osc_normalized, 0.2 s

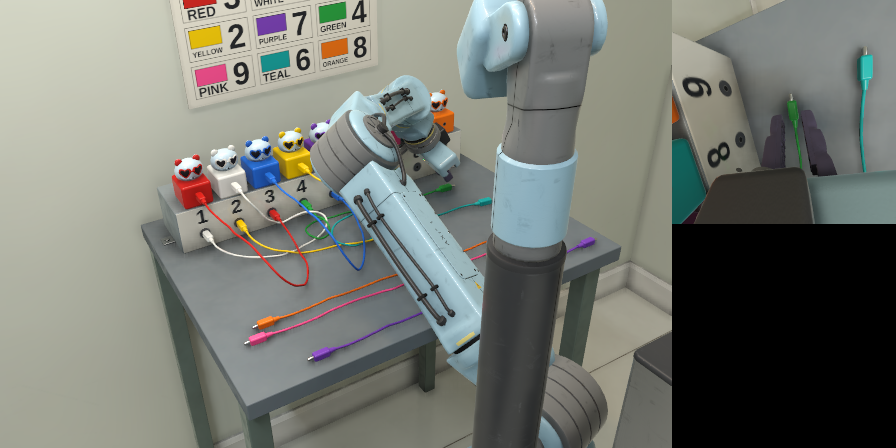R 627 -260 48, 7 -51 -86, -99 5 -10, 18. Base. Camera -337 468 666, 76 -39 -52, -48 -88 -5

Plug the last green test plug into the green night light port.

[0.015, -0.018, -0.068, -0.002, 0.011, -0.028, 0.50, 0.000, 0.000, 0.000]
